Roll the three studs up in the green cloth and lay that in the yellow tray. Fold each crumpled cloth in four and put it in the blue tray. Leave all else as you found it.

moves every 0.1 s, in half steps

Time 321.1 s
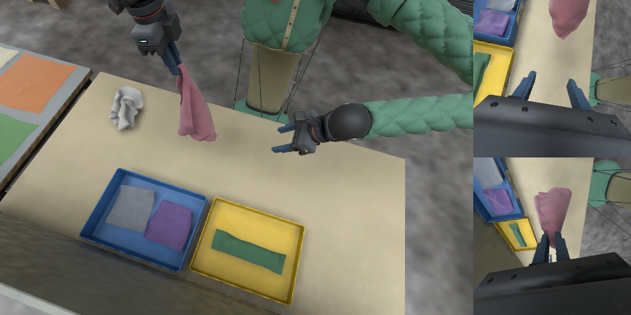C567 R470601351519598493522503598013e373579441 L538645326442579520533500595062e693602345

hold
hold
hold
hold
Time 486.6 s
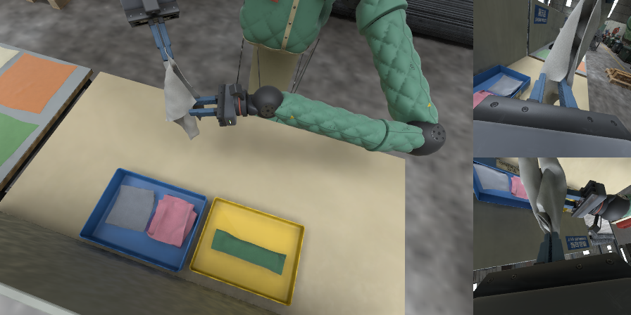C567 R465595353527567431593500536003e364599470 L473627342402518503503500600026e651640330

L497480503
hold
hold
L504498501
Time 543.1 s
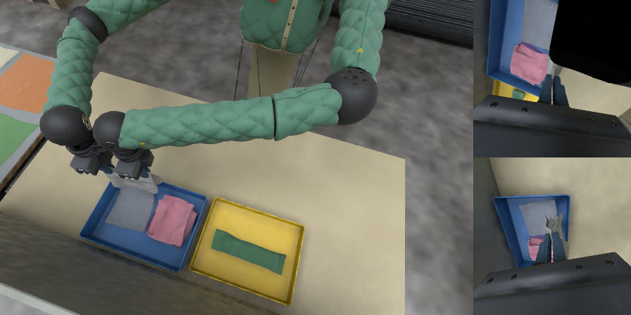C567 R410659305497599490513510599005e380628431 L438658301497600491513510599005e566588326

R472540505514516495500 L470540488514516495500e432550526
R480548505513514497500 L477550494512514495500e435554527
R484550506511510497500 L483550496511510497500e438558526
R493526504507504498500 L492528498
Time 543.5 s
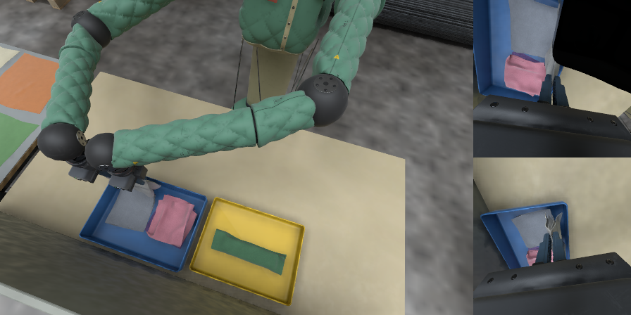C567 R405669306500600500522500598005e382631430 L432669300500600500522500598005e556596330

L500506502502502500500
R506492501
L505494503
hold
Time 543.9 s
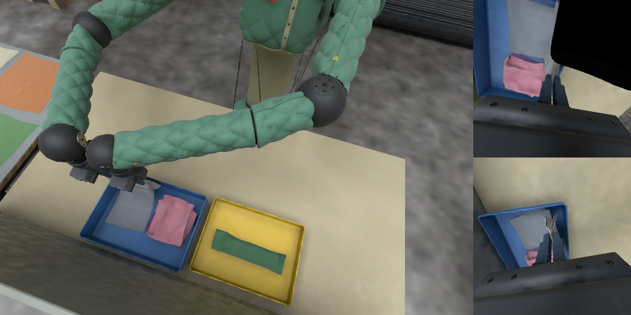C567 R405669306500600500522500598005e382632430 L432669300500600500523500597005e556597330

hold
hold
hold
hold
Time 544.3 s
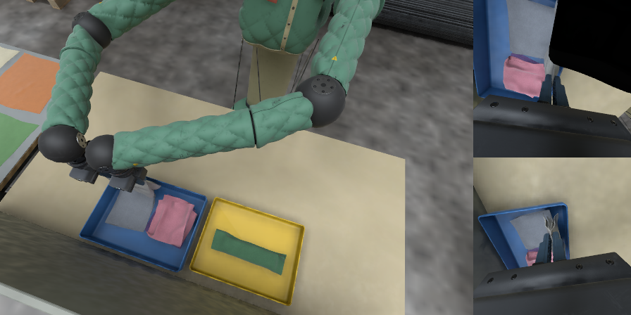C567 R405670306500600500522500598005e382632429 L432669300500600500523500597005e556597330

hold
hold
R506494501 L504494501
hold
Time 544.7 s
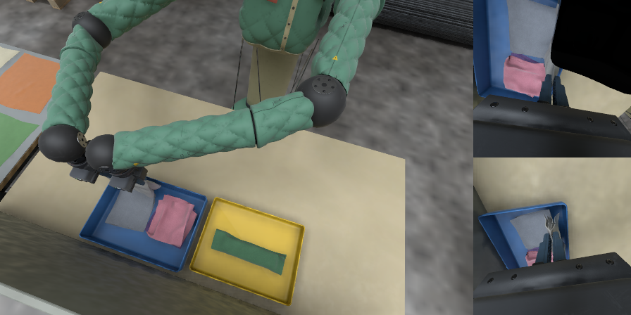C567 R405669306500600500522500598005e382632429 L432669300500600500523500597005e556597330

hold
hold
L503496503
hold
hold
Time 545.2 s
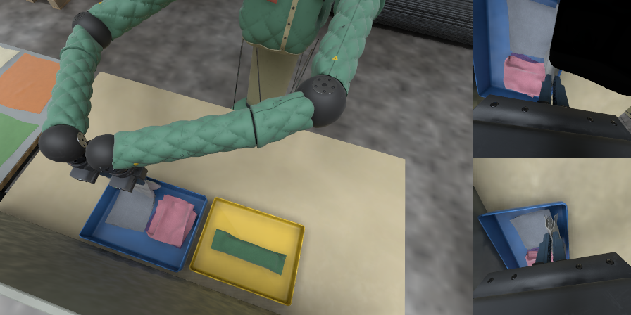C567 R405669306500600500522500598005e382632429 L432669300500600500523500597005e556597330

hold
hold
hold
R504506507504502499500 L506508508505500497500
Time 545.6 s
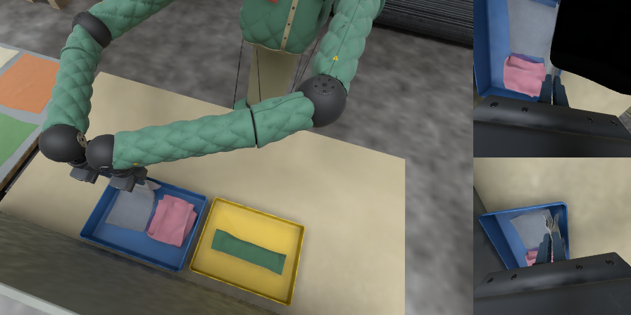C567 R405669306500600500522500598005e382632429 L432669300500600500523500597005e556597330

R507518512509502496500 L509520513509500496500
R508524508509500496500 L508526510509500498500
R506522501e514506479 L506522501506500500500
R502518492 L502518490
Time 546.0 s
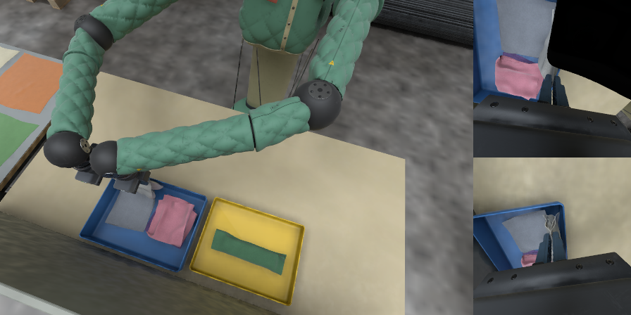C567 R406674307502600505522494597005e383633428 L433674301502600506522494597005e555601331

R497514481498500501500 L499514481498500501500
R496510474496500501500 L496512476494500500500
R494506474495500503500 L494508474494500500500
R494506474495500503500 L492506473493500502500
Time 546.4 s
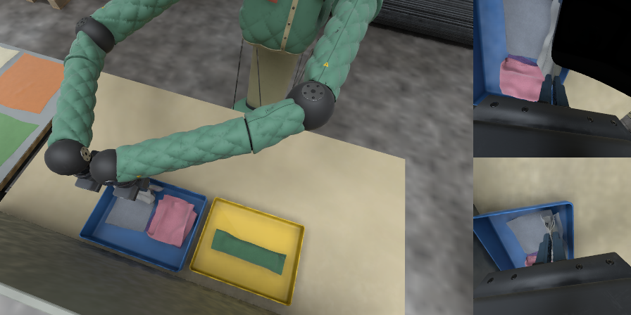C567 R405678302501600504522496597005e385634425 L432678296502600504522496597005e552604332

R493506471493500502500 L495504472493500502500e457514522
R493506471493500502500 L495506472493502502500
R494508474493500502500 L494508474493502504500
R495512472491500504500 L494514474493500504500
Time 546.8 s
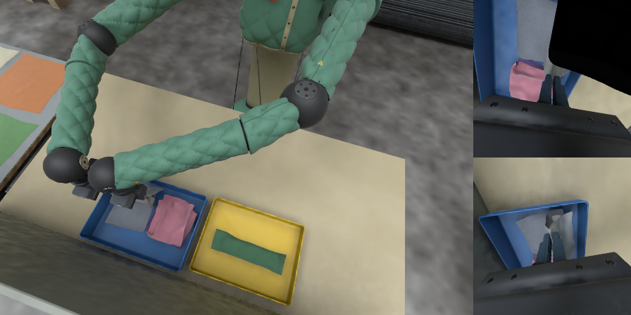C567 R403680295500600499522501597005e387634422 L430680289499600499523501597005e549604334

R493512471491500504500 L495512472491500502500
R494510476493500502500 L496510476493500502500
R496508483495500503500 L496508483493500502500
R500502492 L500502492
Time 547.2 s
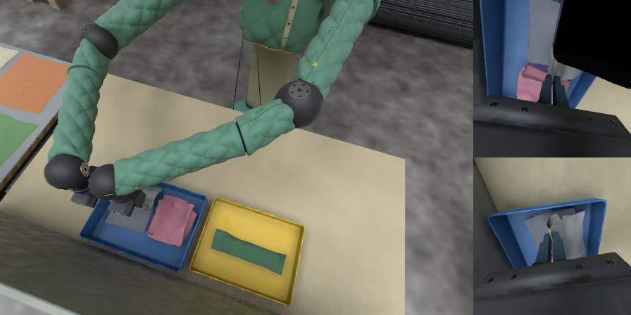C567 R401683290498600494522506597005e389635420 L428683284498600494523506597005e546606335

R502498499498500501500
R504494501498500500500
L503496503
hold
